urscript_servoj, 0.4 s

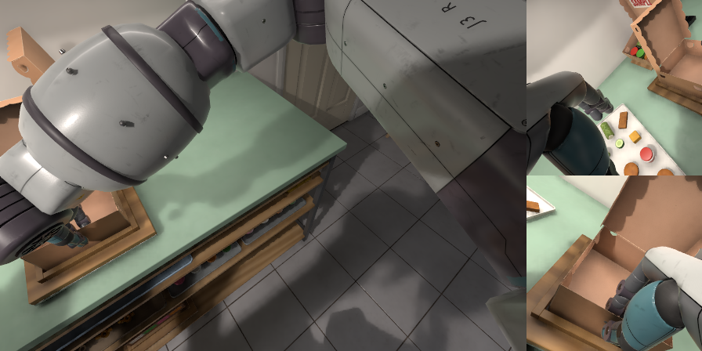R joints 132 0 -109 115 -128 72 -73, 523 289 82, -1 5 -100, 93 37 1, 0, tips 23 46 153, 32 64 155, 7 65 154. L joints 2 55 79 129 86 -104 5, 362 596 292, 0 -1 -100, -100 1 0, 119, tips 21 14 152, 30 -130 154, 6 -130 154. Torso joints 364. Base. Head -15 51. Camera 230 -19 527, 60 -16 -78, -25 -97 0
servoj([2.3123, -0.0041, -1.8991, 2.0150, -2.2385, 1.2620, -1.2789]) # right
rq_move(255) # right
set_thumb([0.023, 0.046, 0.153]) # right
set_index([0.032, 0.064, 0.155]) # right
set_middle([0.007, 0.065, 0.154]) # right
servoj([0.0341, 0.9588, 1.3784, 2.2598, 1.5020, -1.8192, 0.0905]) # left
rq_move(0) # left
set_thumb([0.021, 0.014, 0.152]) # left
set_index([0.030, -0.130, 0.154]) # left
set_middle([0.006, -0.130, 0.154]) # left
set_torso([0.364])
set_base([0.000, 0.000, 0.0000])
set_head([-0.2570, 0.8969])

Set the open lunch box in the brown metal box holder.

servoj([2.3129, -0.0037, -1.8996, 2.0157, -2.2382, 1.2620, -1.2804]) # right
rq_move(228) # right
set_thumb([0.022, 0.038, 0.153]) # right
set_index([0.032, 0.077, 0.156]) # right
set_middle([0.007, 0.074, 0.154]) # right
set_base([0.000, 0.000, 0.0001])
